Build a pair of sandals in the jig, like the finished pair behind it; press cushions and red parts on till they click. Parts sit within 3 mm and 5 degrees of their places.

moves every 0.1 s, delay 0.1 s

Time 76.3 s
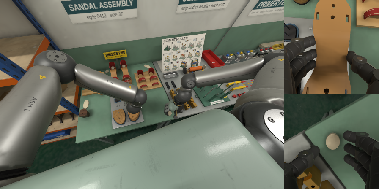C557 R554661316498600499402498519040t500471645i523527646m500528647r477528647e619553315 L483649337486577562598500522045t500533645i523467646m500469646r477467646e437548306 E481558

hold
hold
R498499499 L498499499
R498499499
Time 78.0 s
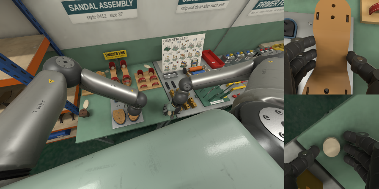C557 R553670318498600499404498529039t500471644i523527646m500528647r477528646e617556318 L483656337485577562597501523045t500533645i523467646m500469646r477467646e439553307 E481558

L500504499
L500504499
hold
Rr500501501
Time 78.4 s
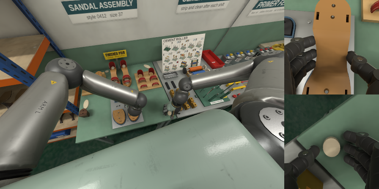C557 R553669318498600499404498529039t500471645i523527646m500528647r477528646e616556318 L483658337485577562597501523045t500533645i523467646m500469646r477467646e439554306 E481558

Rt500499501
hold
R500502498 L499500499
Rt500499500
Rt500504500i500498501m500496500r500497500 Lt500492498i500505499m500503499r500506499
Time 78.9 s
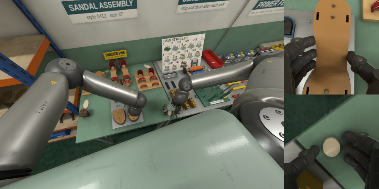C557 R553669318498600499404499529039t500471645i523527646m500528647r477527647e616556318 L483658337485577562597501523045t500533645i523467646m500469646r477467646e439555306 E481558

R500501498t500507500i500494501m500493500r500493500 L500498499t500500501i500501500m500500501r500500501
R500500498t500511500i500491500m500490500r500490500 Lt500501500i500499500m500499500r500499500
Rt500506500i500494500m500495500r500495500 Lm500499500r500499500
R499500499t500506500i500494500m500495500r500495500 Lt500500499i500499500m500499500r500499500
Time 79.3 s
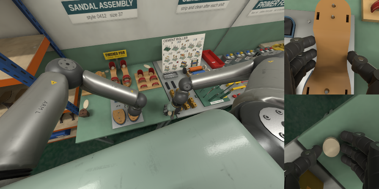C557 R553669318498600499404499529027t500476645i523521647m500521647r477521647e616556318 L483658337485577562597501523049t500535645i523466647m500468647r477465647e439554306 E481558

Rt500503499i500499500m500498499r500500499 Lt500501500i500499500m500498500r500499500
L499499498t500505500i500495500m500495500r500495500
Rt500505499i500499500m500496499r500499500 Lt500509500i500492500m500492500r500493500
Rt500504499i500499499 L499494499t500508500i500494500r500494500
L500485499t500505500i500497500r500497500
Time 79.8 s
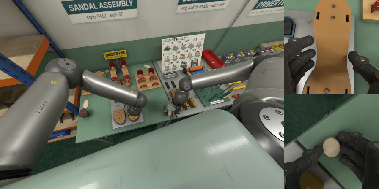C557 R553669318498600499404499529026t500477645i523519647m500521647r477519646e616556318 L483658337485577562597501523056t500538645i523462647m500464647r477461647e439554306 E481558

R499499499 L494480499499500500500
R499498499 L484479499497500500500
R499492499 L473481500495501499500m500499500
R499483499 L465486500493502499500
